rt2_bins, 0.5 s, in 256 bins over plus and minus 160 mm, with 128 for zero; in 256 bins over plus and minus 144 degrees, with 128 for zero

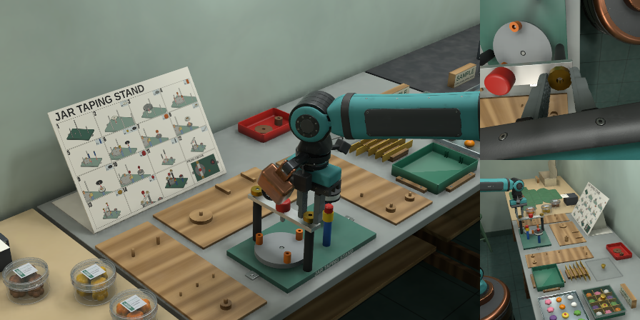R 468 89 142, 0 0 -100, -100 3 0, 27. Base. Camera -201 1247 997, 52 -71 -48, -81 -59 0

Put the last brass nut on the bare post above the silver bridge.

0 129 128 128 128 128 75 255 128 128 128
